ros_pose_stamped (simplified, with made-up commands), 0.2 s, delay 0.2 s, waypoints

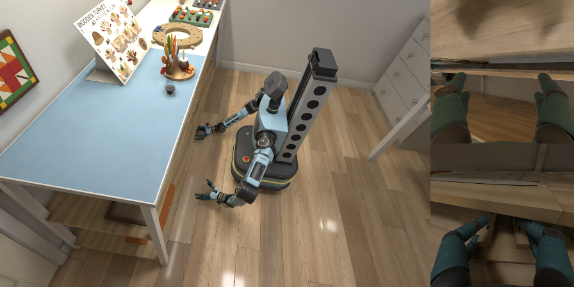R 542 -228 36, 92 32 -24, 32 -95 0, 43, tips 19 -30 131, 19 30 131, -19 48 131, -19 -46 132. L 391 311 91, 86 -40 -31, 42 91 0, 112, tips 19 66 131, 19 -66 131, -19 -66 131, -19 66 131. Base. Camera 315 1089 1468, 3 -66 -75, -99 -14 8
right_pose: {position: {x: 0.5418, y: -0.2284, z: 0.0363}, orientation: {x: -0.777, y: -0.128, z: -0.608, w: 0.102}}
right_gripper: {position: 0.0429}
right_thumb: {thumb_x: 0.0185, thumb_y: -0.0295, thumb_z: 0.1309}
right_index: {index_x: 0.0186, index_y: 0.0296, index_z: 0.1310}
right_middle: {middle_x: -0.0186, middle_y: 0.0484, middle_z: 0.1311}
right_ring: {ring_x: -0.0186, ring_y: -0.0456, ring_z: 0.1321}
left_pose: {position: {x: 0.3914, y: 0.3106, z: 0.0912}, orientation: {x: 0.175, y: 0.790, z: -0.129, w: 0.573}}
left_gripper: {position: 0.1117}
left_thumb: {thumb_x: 0.0186, thumb_y: 0.0661, thumb_z: 0.1311}
left_index: {index_x: 0.0186, index_y: -0.0661, index_z: 0.1310}
left_middle: {middle_x: -0.0186, middle_y: -0.0661, middle_z: 0.1310}
left_ring: {ring_x: -0.0186, ring_y: 0.0661, ring_z: 0.1310}
base: {forward: 0.0000, left: 0.0000, turn_left: 0.000}

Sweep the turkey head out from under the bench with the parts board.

right_pose: {position: {x: 0.5400, y: -0.2152, z: 0.0367}, orientation: {x: -0.775, y: -0.134, z: -0.608, w: 0.104}}
right_gripper: {position: 0.0436}
right_thumb: {thumb_x: 0.0185, thumb_y: -0.0300, thumb_z: 0.1313}
right_index: {index_x: 0.0186, index_y: 0.0307, index_z: 0.1310}
right_middle: {middle_x: -0.0186, middle_y: -0.0087, middle_z: 0.1151}
right_ring: {ring_x: -0.0186, ring_y: 0.0091, ring_z: 0.1153}
left_pose: {position: {x: 0.3912, y: 0.3108, z: 0.0912}, orientation: {x: 0.175, y: 0.791, z: -0.128, w: 0.572}}
base: {forward: 0.0001, left: 0.0000, turn_left: 0.000}
